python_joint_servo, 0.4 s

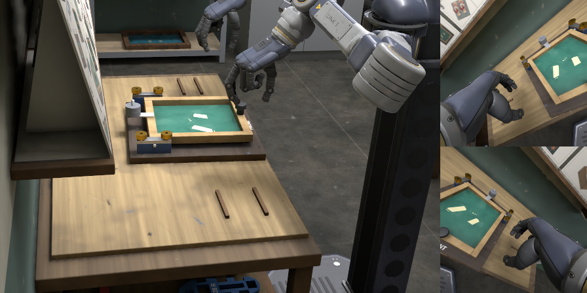R joints 64 99 -64 137 80 -91 74, 357 -177 184, 0 1 -100, 100 -1 0, 51, tips 15 14 124, 23 79 126, 6 79 125, -10 40 66, -22 39 60. L joints 59 99 -64 135 78 -93 75, 362 164 185, 0 1 -100, -100 1 0, 50, tips 15 -14 124, 23 -79 126, 6 -79 125, -10 -40 66, -21 -39 59. Torso joints 506. Base. Camera 734 1411 727, -22 -86 -46, -97 22 5
right.servo_j([1.114, 1.725, -1.112, 2.389, 1.388, -1.596, 1.298])
right.gripper.move(0.051)
right.move_thumb(0.015, 0.014, 0.124)
right.move_index(0.023, 0.079, 0.126)
right.move_middle(0.006, 0.079, 0.125)
right.move_ring(-0.010, 0.040, 0.066)
right.move_little(-0.022, 0.039, 0.060)
left.servo_j([1.030, 1.729, -1.123, 2.365, 1.369, -1.625, 1.316])
left.gripper.move(0.050)
left.move_thumb(0.015, -0.014, 0.124)
left.move_index(0.023, -0.079, 0.126)
left.move_middle(0.006, -0.079, 0.125)
left.move_ring(-0.010, -0.040, 0.066)
left.move_little(-0.021, -0.039, 0.059)
torso.move(0.506)
base.move(0.000, 0.000, 0.000)

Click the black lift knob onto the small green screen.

finish()
